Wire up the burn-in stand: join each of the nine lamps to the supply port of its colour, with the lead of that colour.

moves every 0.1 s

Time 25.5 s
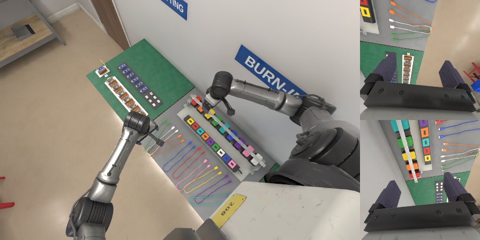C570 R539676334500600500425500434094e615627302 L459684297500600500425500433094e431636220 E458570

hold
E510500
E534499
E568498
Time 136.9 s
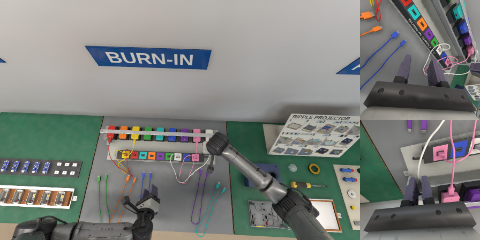C568 R537702286500600501400500505011e595650228 L462699240500568573574451546038e384642207 E500569

L490501499498495494500
R501500500
hold
hold
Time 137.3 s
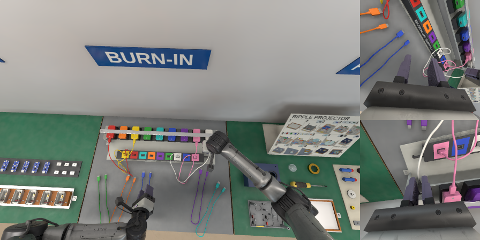C568 R537703286500600501400500505011e595650228 L460699240501569572569447550038e382641207 E500569

R499500503501500499500 L499500500
R500500505501499499500
R500500507
R500500507
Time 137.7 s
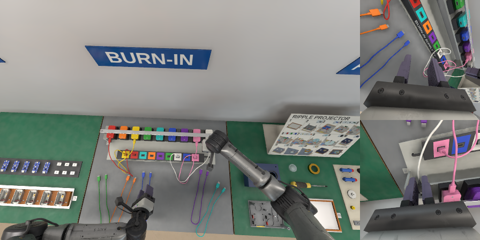C568 R537703288501600502400501504011e594650230 L459699240501569572569448550038e382640206 E500569

R500500506
R500500505
R501500507
R501500510
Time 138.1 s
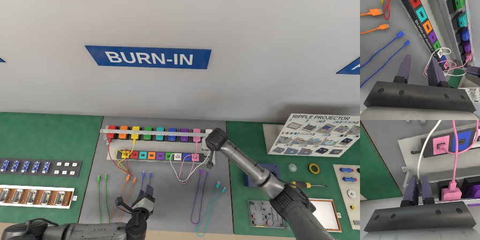C568 R537703290501600501400501504011e593650231 L459699240501569572569448550038e382640207 E500569

R501500512
R501500514
R501500514
R501500512
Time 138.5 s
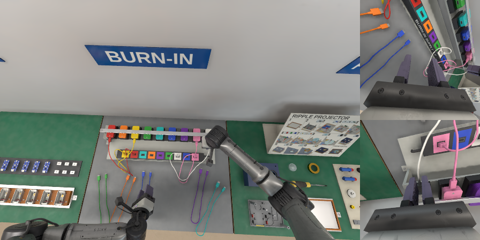C569 R537703292501600500400501504011e592649233 L459700240501570572569448550038e382640207 E500569

hold
L500499504
R501500508
R501500505
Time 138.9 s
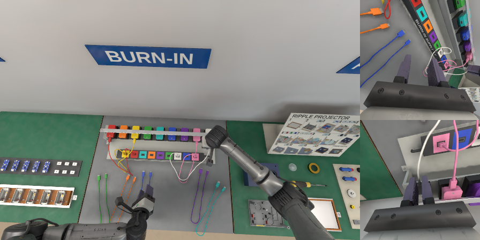C569 R537703291501600500400501504011e593649233 L459699240501570572569448550038e382640207 E500569

R501500502
R501500500
R500500499
hold
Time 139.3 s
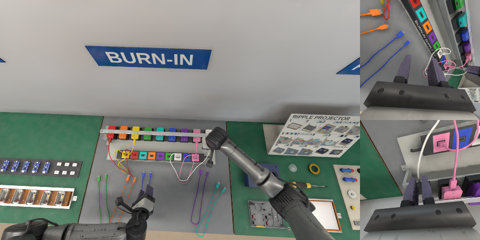C568 R537703291501600502400501504011e593650231 L459699240501569572569448550038e382641206 E500569

hold
R500500500500500500511
hold
hold
hold
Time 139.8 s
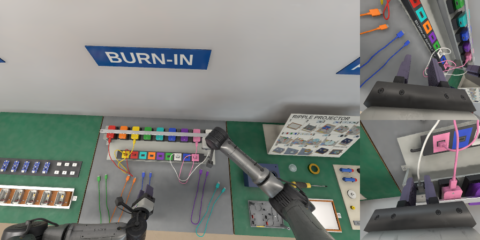C568 R537703291501600502400501504022e593650231 L459699240501569572569448550038e382641206 E500569

R501500501
hold
hold
hold
R499491496 L482500498495491490500
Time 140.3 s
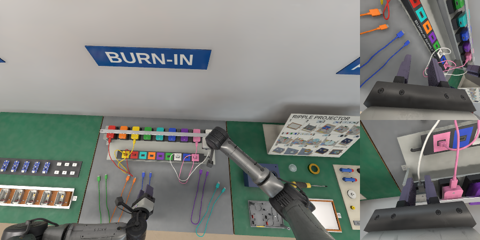C568 R537703291501600502400501504022e593650232 L459699240501569572569448550038e382641206 E500569

R499482491 L464501496491482481500
R495476481 L453501495489475479500
R491478472 L456501495489473481500
R481485469 L459501495488472482500
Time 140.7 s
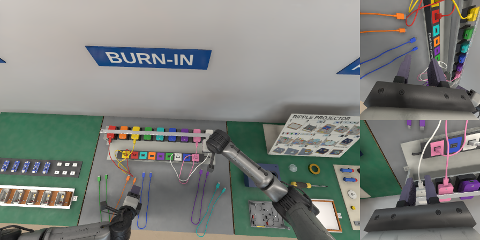C568 R536694284500600502400500504022e596650228 L444700238500579562535442574038e370629203 E500569

R468495472 L458500495489472483500
R457502476500501500500 L457500495489471483500e476466501
R454505479 L459500494489471483500
R454506480499501500500 L461500496489471483500
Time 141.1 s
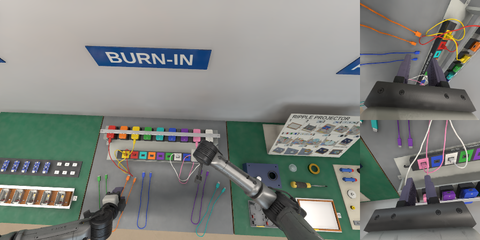C568 R521694274501600502400501505022e586654225 L427700236498588548488453587038e360616203 E500569

R452507480e465510499 L463500495488472484500
R452507479499501500500 L470501495489471486500
R453506480500501500500 L480501496489469489500
R454506479 L491501497489468492500
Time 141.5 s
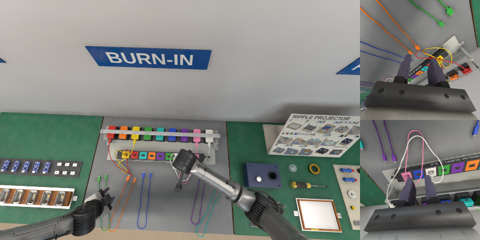C568 R501697266501600501400501506022e571658224 L414700234499595533445473579038e354604203 E500569

R454507480500501500500 L497500498489467494500
R453506480 L499501498489467495500
R454506480 L500501498489468495500
R458505482 L500500498489468494500
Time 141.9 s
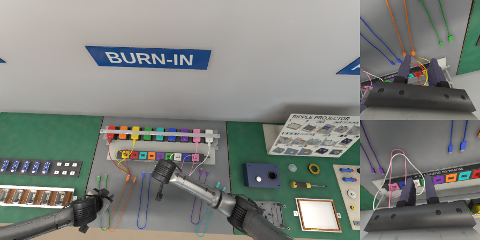C568 R482700258501600501400501507022e554659221 L413701233496599516413489547038e354605204 E500569

R466505486499501501500e473499498 L501500498490468494500
R480503492 L500500498491471496500
L501501498492477496500
L501500499495486498500
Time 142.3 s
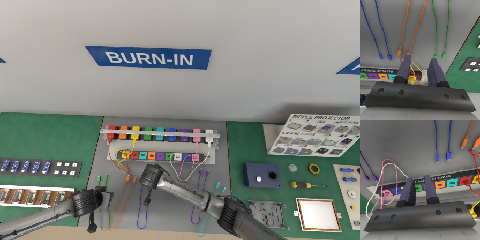C568 R472701254501600500400501508022e547659220 L414700233499600502400499509038e355606204 E500569

hold
hold
hold
B501505500
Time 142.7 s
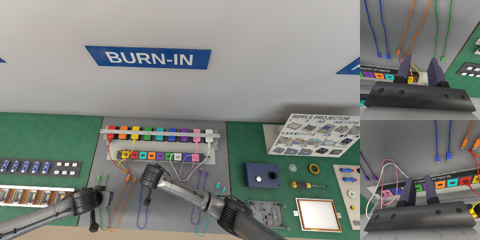C568 R473701254500600500400500508022e547659220 L414700233500600500400500505038e355606204 E500569

B501517500
B501531500
R495499499 L496499499500500500500 B502540500
B502537500
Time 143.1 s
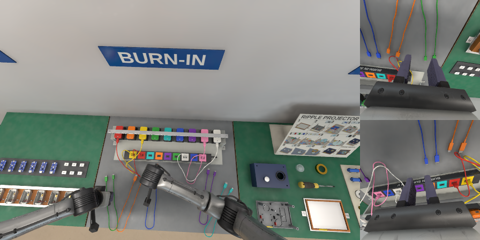C568 R472701253500600500400500508022e549659220 L414700232500600500400500505038e357606204 E500569

B501523500
L503501499
hold
hold
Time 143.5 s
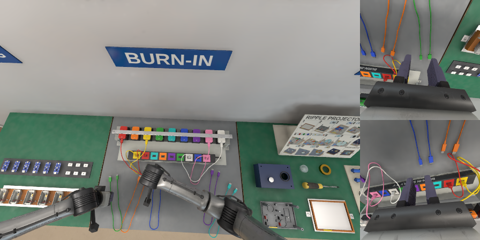C568 R473701254501600500400501508022e546659220 L414700233500600500400500505038e354606204 E500569

hold
hold
hold
hold
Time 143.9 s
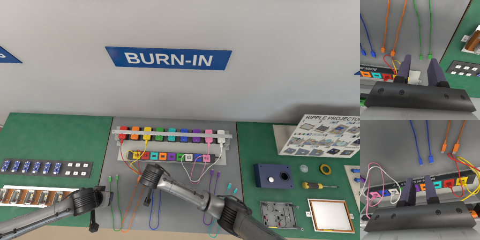C568 R472701254500600500400500508022e547659220 L414700233500600500400500505038e355606204 E500569

hold
R500513500500500500512
R500527500
R500537499
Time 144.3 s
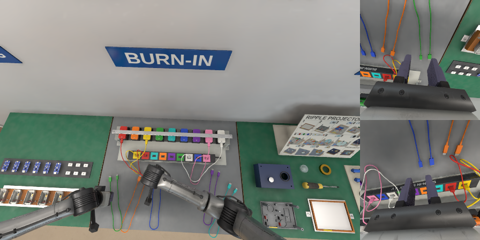C568 R472708254500600500400500508030e547659220 L414700233500600500400500505038e355606204 E500569

R500539500
R500537500
R501533500
R500527500
